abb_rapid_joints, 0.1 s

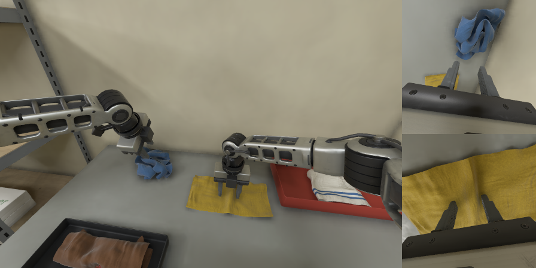R joints 79 25 -101 70 -94 72 60, 526 -149 14, 0 0 -100, -25 -97 0, 50. L joints 96 32 -101 86 77 -62 -46, 594 120 181, 45 -12 -88, 85 -22 47, 39. Torso joints 417. Base. Head -6 32. Camera 129 -9 513, 85 -9 -52, -10 -100 0
T_ROB_R: MoveAbsJ [79.0,25.2,-101.2,69.5,-94.1,71.6,60.5], vmax, fine, tool0;
T_ROB_R: g_MoveTo 50.3;
T_ROB_L: MoveAbsJ [96.4,31.7,-100.6,85.6,76.9,-61.8,-45.8], vmax, fine, tool0;
T_ROB_L: g_MoveTo 39.5;
Set_torso [417.3];
Set_base [0.0,0.0,0.0];
Set_head [-5.7,31.6];

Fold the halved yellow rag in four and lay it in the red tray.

T_ROB_R: MoveAbsJ [78.9,25.4,-101.3,69.7,-94.2,71.4,60.6], vmax, fine, tool0;
T_ROB_R: g_MoveTo 47.3;
T_ROB_L: MoveAbsJ [96.4,31.7,-100.6,85.5,76.9,-61.8,-45.8], vmax, fine, tool0;
